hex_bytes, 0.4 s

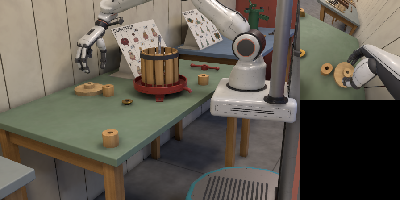R -280 417 1628, 5 100 -4, -77 1 -64, 66, tips 21 23 176, 34 110 178, 9 110 178, -14 57 94, -30 56 85. Base. Camera 1302, -1 34 94, 100 3 0

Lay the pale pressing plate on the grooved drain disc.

6F28F3A627F07A48B183F800800800800800800800800800800800800800800800800800800
